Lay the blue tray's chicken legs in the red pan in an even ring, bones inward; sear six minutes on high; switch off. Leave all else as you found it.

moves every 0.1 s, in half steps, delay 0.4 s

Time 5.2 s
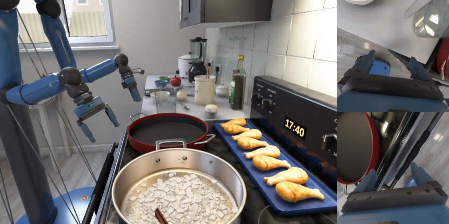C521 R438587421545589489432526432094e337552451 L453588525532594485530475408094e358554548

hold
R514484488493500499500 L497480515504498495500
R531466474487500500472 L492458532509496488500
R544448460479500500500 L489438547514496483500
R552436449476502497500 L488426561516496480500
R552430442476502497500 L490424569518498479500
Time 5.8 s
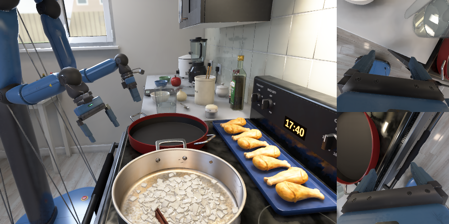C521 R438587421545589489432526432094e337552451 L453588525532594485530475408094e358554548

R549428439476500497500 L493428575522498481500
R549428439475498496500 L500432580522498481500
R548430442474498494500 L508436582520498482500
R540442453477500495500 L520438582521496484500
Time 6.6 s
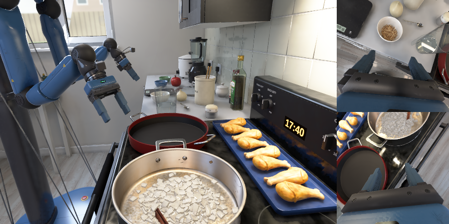C521 R458561400548578461433505426066e363555443 L451560552556582509529490405094e351555550

L502492508
hold
hold
hold
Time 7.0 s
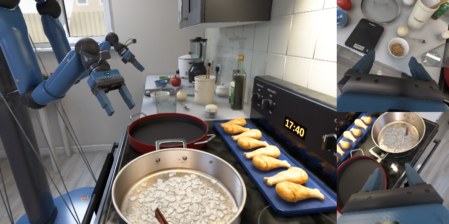C521 R462555395549574455433499426066e368555441 L457549567563575520530499405094e357554552

hold
B500499501
B499497503
B497493506
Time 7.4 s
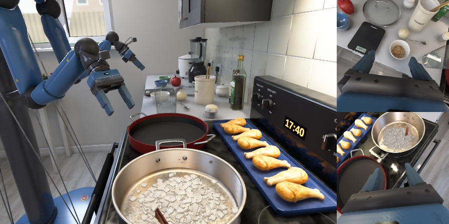C521 R462555395550574455433500426066e368555441 L457548568563575520530500405094e358554552

B495489508
B494486511
B493483515
B492479518
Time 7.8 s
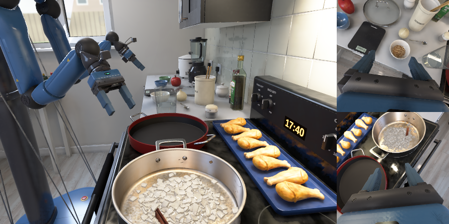C521 R462555395550574455434500425066e368555441 L457548568563575520531500405094e357554551

B490476520
B489473522
B488470525
B488467528
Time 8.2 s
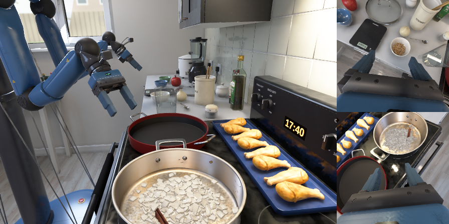C521 R464555393552574457436500423066e368555436 L452548566562575523535500406094e354554546

B486465530
B485462532
B485460533
B484458535
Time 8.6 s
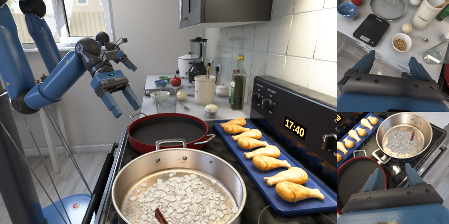C521 R468555390555574461442500418066e370555426 L443548561561575527541500409094e347554535

B483456537
B483454539
B483453539
B482452540
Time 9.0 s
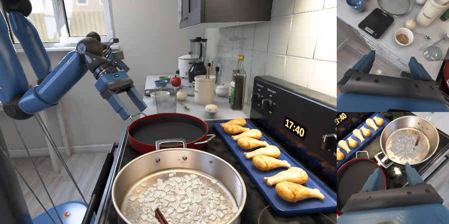C521 R474555386558574467451500413066e373555413 L433548554558575533550500413094e340554519

B481452541
B481451541
B481450541
B482450541
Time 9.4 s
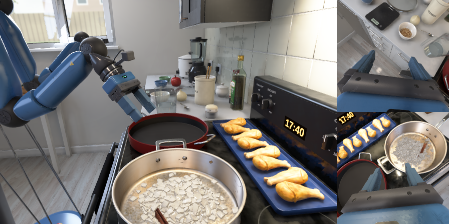C521 R482555383562574474461500408066e378555397 L421548544553575540560500420094e333554499

B482451541
B482452541
B482453540
B482453539
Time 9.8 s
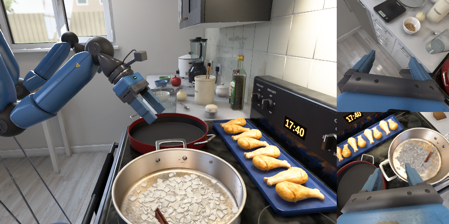C521 R491555380565574482473500404066e385555381 L409548532548575546570500428094e328554476

B482455538
B483456537
B484458535
B485460534
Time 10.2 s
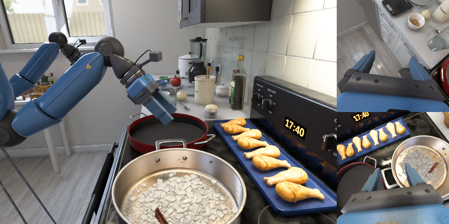C521 R500555378566574490486500401066e395555366 L400548519541575552578500438094e326554454

R502500502 B485462532
B486464530
B487467527
B489471525
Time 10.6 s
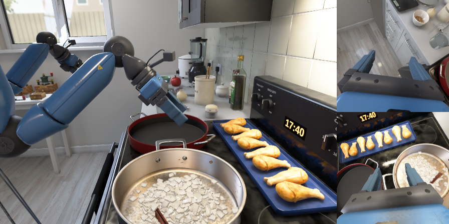C521 R508555378567574498497500400066e405555354 L393548507535575556585500447094e327554433

B490474523
B490476520
B491479517
B493483514
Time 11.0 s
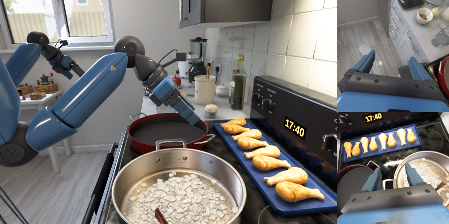C521 R514555378567574504506500400066e415555345 L388548496530575559589500455094e329554416

B495487512
B496490509
B497493506
hold
